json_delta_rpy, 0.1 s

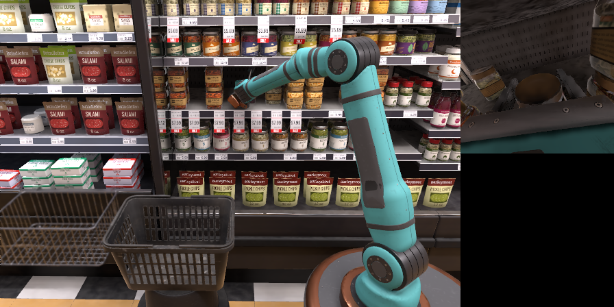R 472 -858 974, -7 -100 -4, -100 7 0, 71. Camera 523 729 1328, 2 -90 -43, -100 -2 -1

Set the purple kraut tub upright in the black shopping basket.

{"arm": {"position": {"x": -0.1, "y": 0.3, "z": 0.3}, "grip": 1.00}}
